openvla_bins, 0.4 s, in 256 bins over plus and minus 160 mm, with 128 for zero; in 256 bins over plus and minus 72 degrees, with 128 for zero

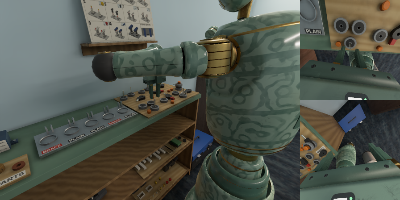R 430 -264 1063, 3 92 40, 94 -16 31, 110. L 25 -23 754, 2 92 39, 84 -23 49, 30. Base. Camera 371, -2 -92 -40

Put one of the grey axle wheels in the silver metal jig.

128 128 128 128 128 128 255 128 134 131 128 128 128 69 128 128 128
